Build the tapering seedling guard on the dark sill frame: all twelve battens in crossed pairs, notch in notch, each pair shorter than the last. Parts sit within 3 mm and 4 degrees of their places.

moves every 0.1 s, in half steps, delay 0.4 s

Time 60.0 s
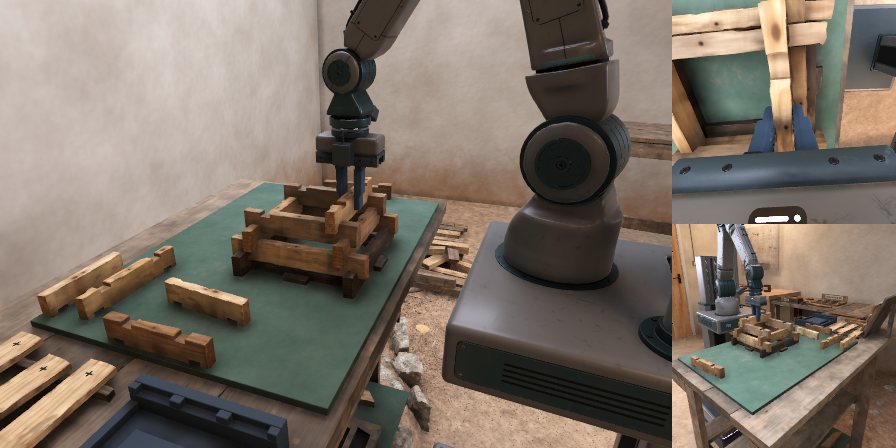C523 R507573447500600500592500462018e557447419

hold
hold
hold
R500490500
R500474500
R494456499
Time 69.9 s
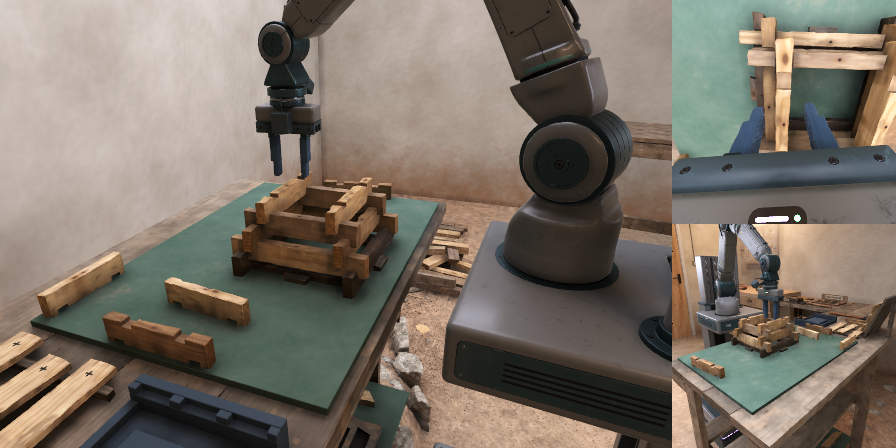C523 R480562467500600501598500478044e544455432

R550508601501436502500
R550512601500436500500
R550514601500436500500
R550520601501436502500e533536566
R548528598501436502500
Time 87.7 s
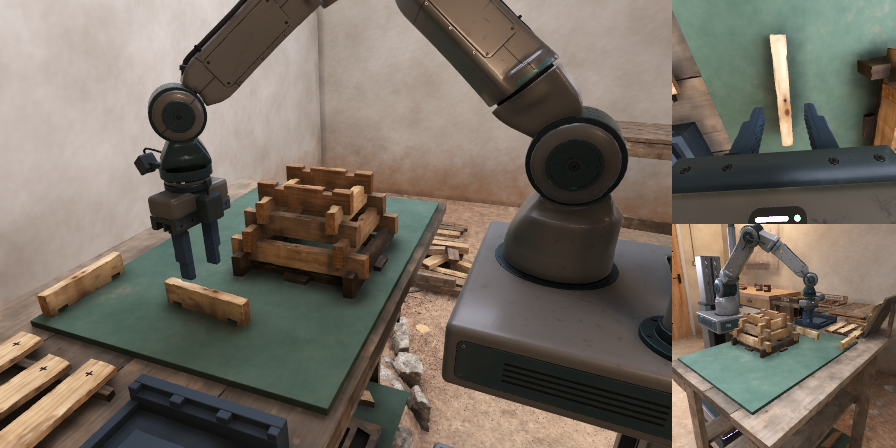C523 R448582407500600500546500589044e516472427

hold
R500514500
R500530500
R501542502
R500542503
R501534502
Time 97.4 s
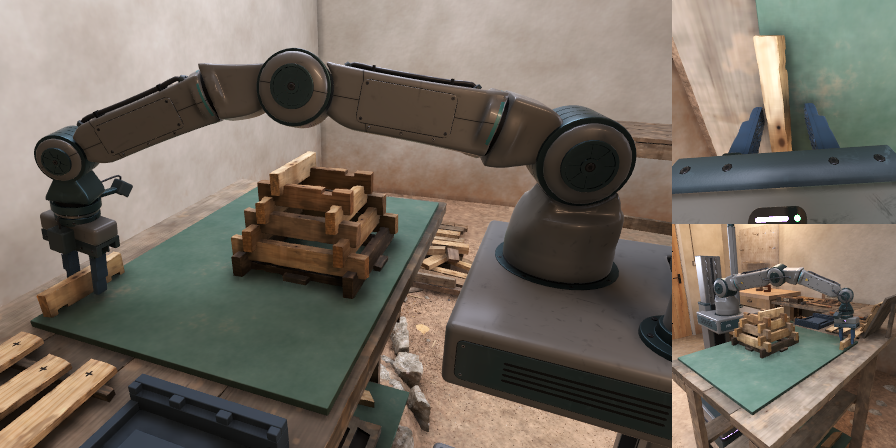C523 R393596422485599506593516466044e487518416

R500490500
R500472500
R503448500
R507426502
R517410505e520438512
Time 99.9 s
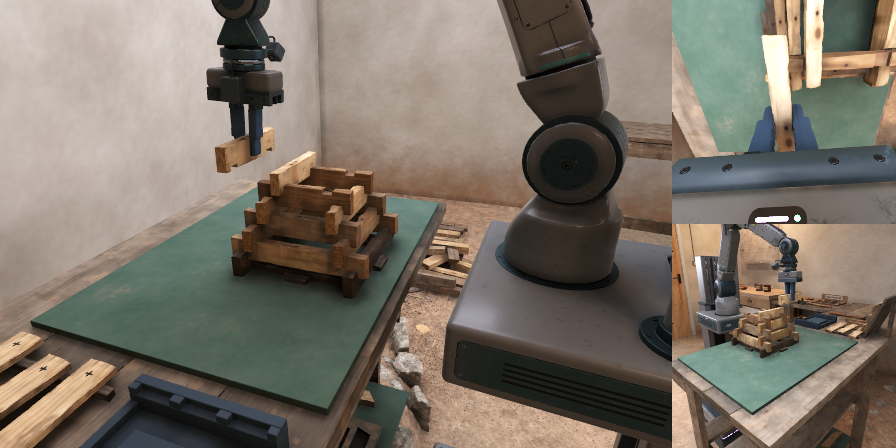C523 R467545440495600502593505463017e547450421

R578532520
R553538514
R526536507
R511524504
R501512502
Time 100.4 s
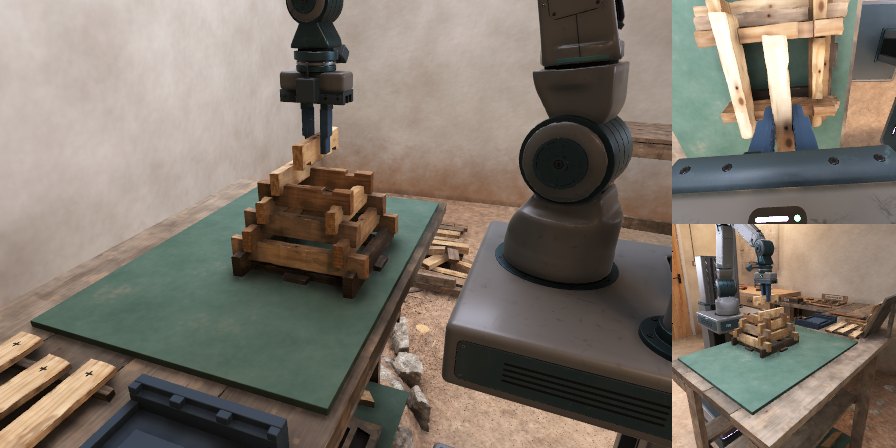C523 R495547447498600500593502463017e564445414

hold
hold
hold
R500506500
R500512500
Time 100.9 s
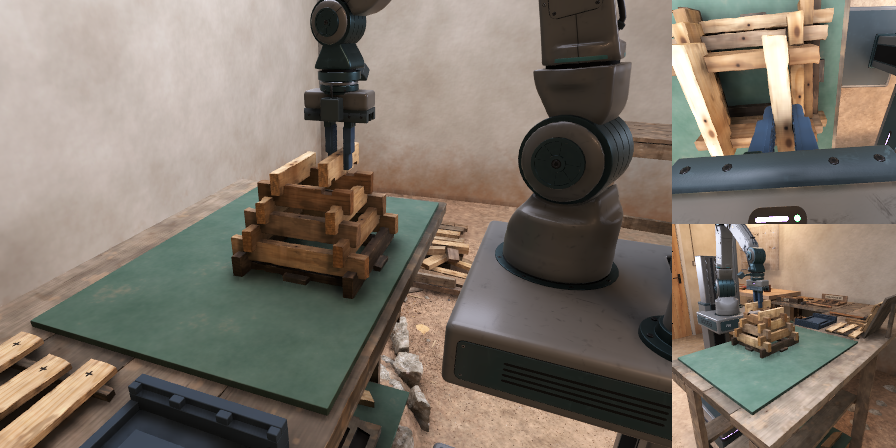C523 R502555449499600500593501463017e564445414

R500520500
R500524500
R500524500
R500518500
R500510500
hold
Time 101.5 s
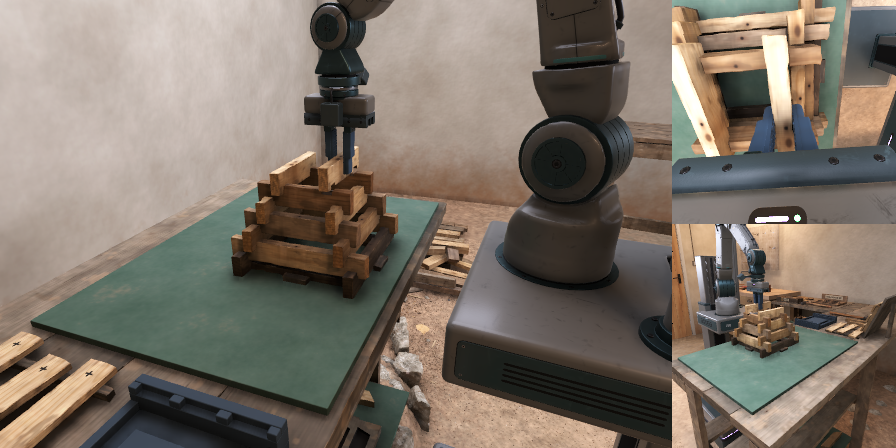C523 R502557449499600500593500463017e563445415

hold
R500500500500500500527
hold
hold
hold
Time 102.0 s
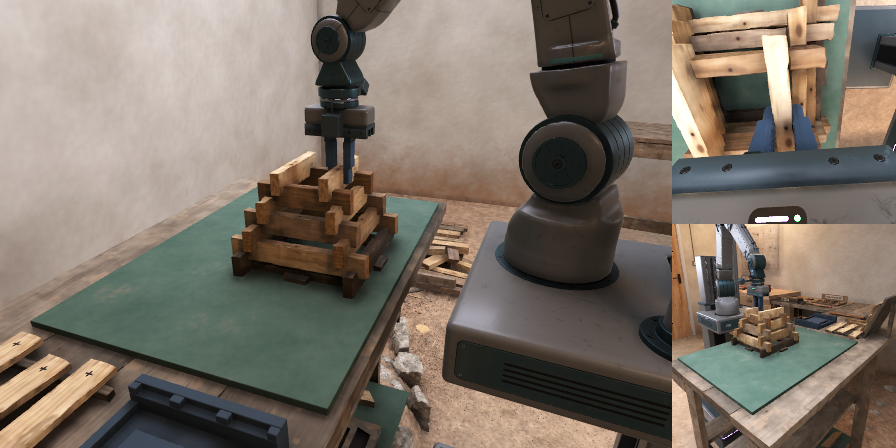C523 R502561449499600500593501463017e561446417

R501492502
R501478502
R500454500
R502432499
R506416495
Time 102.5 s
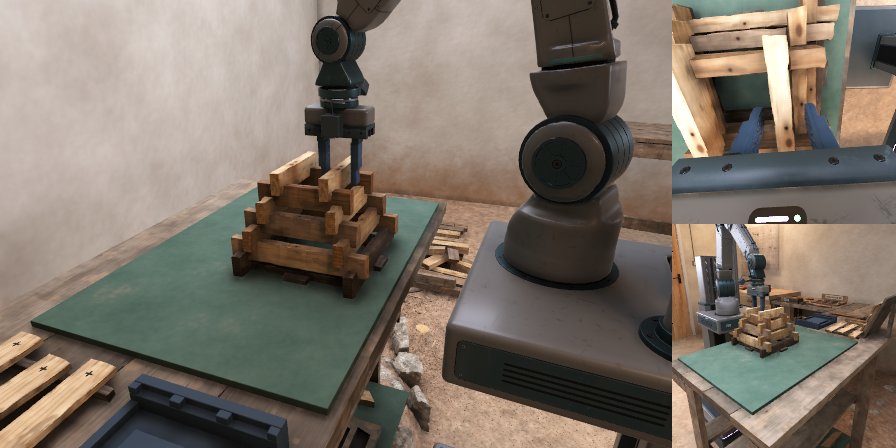C523 R502561449499600500593501463044e561446417

R515408490
R526414484
R536434478
R536458478
R532478482
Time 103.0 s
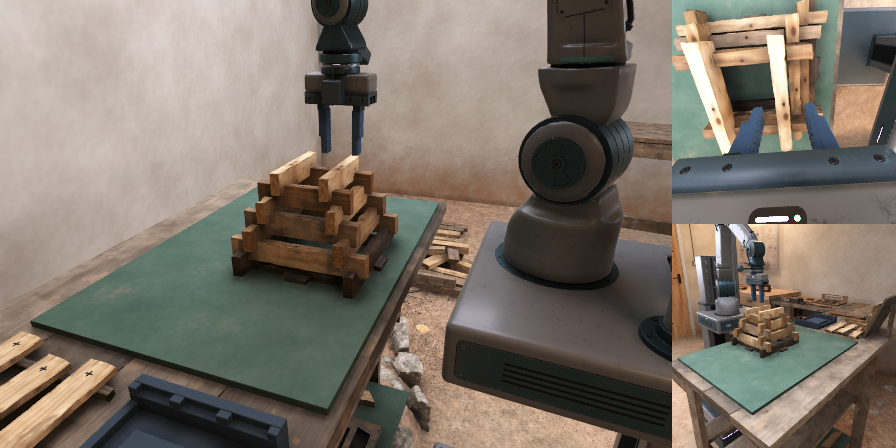C523 R503545448499600500593501463044e568444411

R520490489
R509498495
hold
hold
R500500500
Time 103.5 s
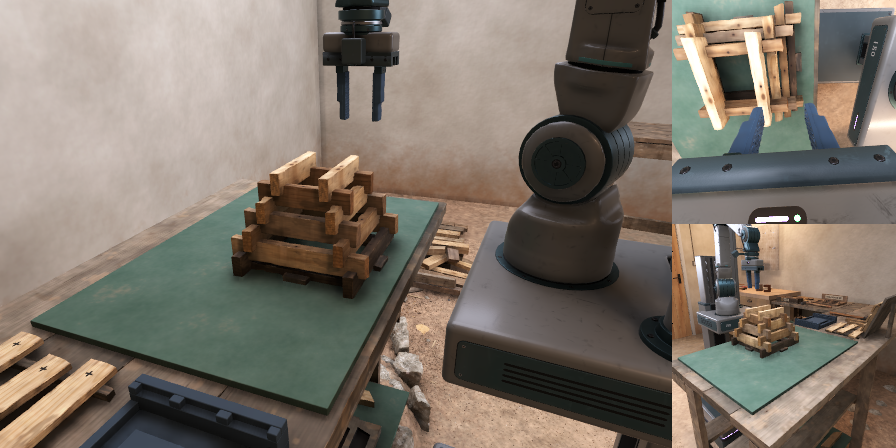C523 R511533444499600500593501463044e580443399

hold
hold
hold
hold
hold
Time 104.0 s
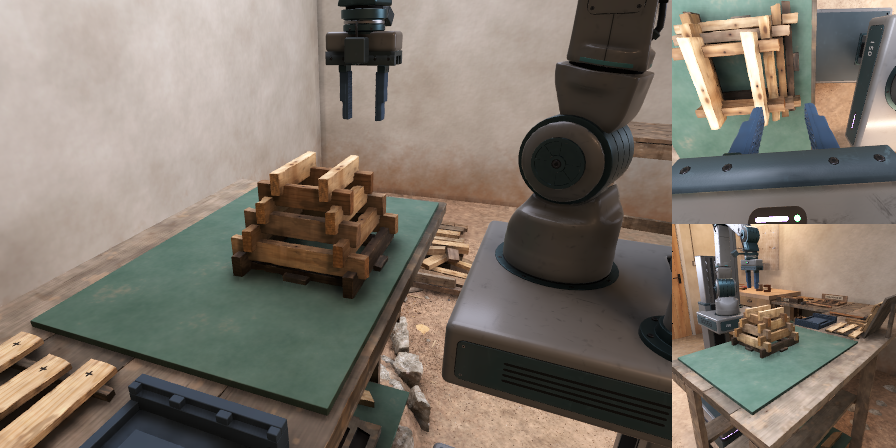C523 R512532443499600500593501462044e581443398

hold
hold
hold
hold
hold
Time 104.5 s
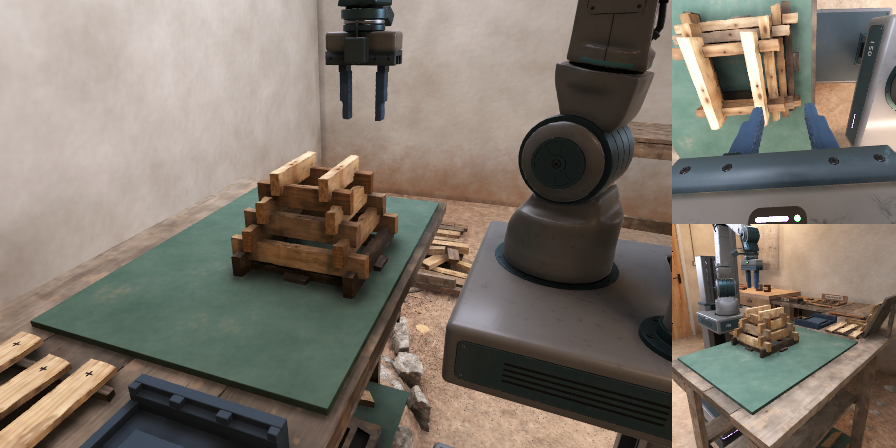C523 R512532443499600500593501462044e581443398

done
